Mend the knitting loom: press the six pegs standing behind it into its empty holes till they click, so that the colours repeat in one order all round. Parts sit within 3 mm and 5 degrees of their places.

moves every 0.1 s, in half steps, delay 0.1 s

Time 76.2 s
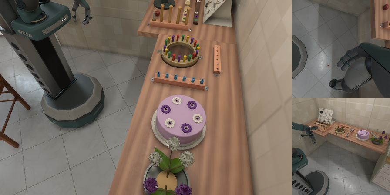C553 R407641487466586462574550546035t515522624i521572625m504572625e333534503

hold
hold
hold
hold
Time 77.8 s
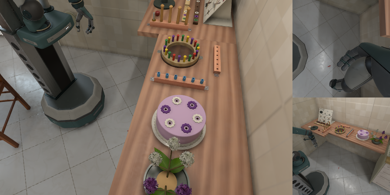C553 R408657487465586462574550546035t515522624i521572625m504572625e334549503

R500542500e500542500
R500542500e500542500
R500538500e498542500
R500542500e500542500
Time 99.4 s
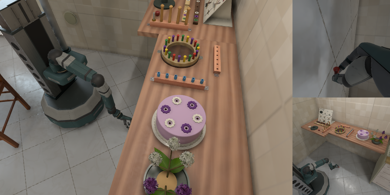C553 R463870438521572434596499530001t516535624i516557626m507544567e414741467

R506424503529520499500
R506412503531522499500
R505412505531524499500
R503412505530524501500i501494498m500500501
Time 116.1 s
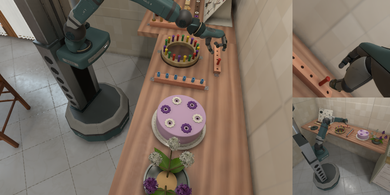C553 R588644426540590481590458490021t515521625i515572625m506543573e459581455

hold
R500500500
R500500500500500500500
hold
Rt500499500i500501501m500500502
Rt500492501i501510502m499501512
Rt500480501i502521501m499510532
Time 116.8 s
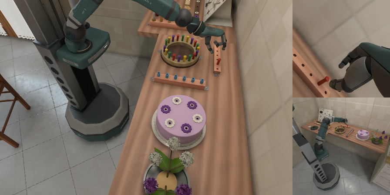C553 R588643427540589478591458495021t515521625i515573626m506543574e459580456

Rt500472499i503524499m498538546
Rt500475497i502522497m499560537
Rt500484497i502513497m499552518
Ri503507498
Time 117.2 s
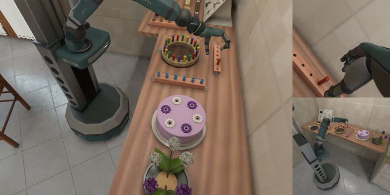C553 R588643427540589478591458495088t515492624i518602625m504588625e459580456

Rm500510499
Ri502503499
hold
hold
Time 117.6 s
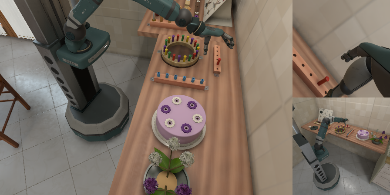C553 R588643427540589478591458495096t515487623i521603625m504606625e459580456

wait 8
Rt500509501i500497500m500495500
Rt500517501i500490500m500488500
Rm500487500
Rt500513500i501493499m500488500
Rt500514500i501492499m500488500
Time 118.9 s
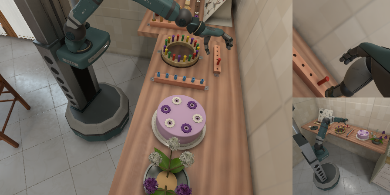C553 R588643427540589478591458495073t515505624i521592626m504593625e459580456

Rt500515500i500489500m500488500
Rt500513500i500489500m500488500
Rt500510500i500488500m500488500
Rt500508500i500488500m500488500
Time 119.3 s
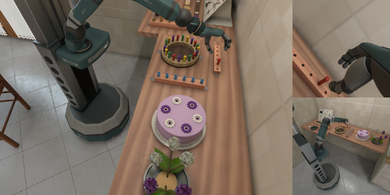C553 R588643427540589478591458495045t515519624i521580626m504579625e459580456

Rt500508500i500488500m500488500
Rt501500500i500498500m500499500
Rt501505499i500496499m500499499
Rt500499500i500498500m500499500
Rt500503500i500495500m500497500
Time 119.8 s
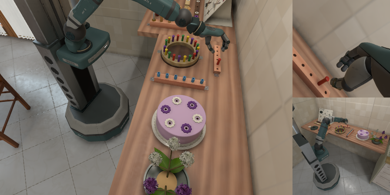C553 R588643427540589478591458495027t516527624i521569625m504570625e459580456

Rt500504499i500496499m500497500
Rt500499500i500499500m500500501
Rt500503500i500498500m500499500
Rt500499501i500501501
Rt500504499i500497499m500498499
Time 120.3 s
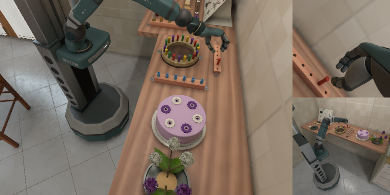C553 R588643427540589478591458495021t516529624i521565625m504566625e459580456

R500502498t499499500i500501500m500499500
R502504498
R502504498
R502504498
R502506498
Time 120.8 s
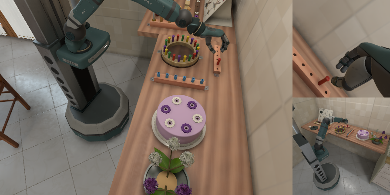C553 R588644426540589478591458495022t515529624i521565625m504566625e459581456

R502508498
R504510499
R505510497
R505512497
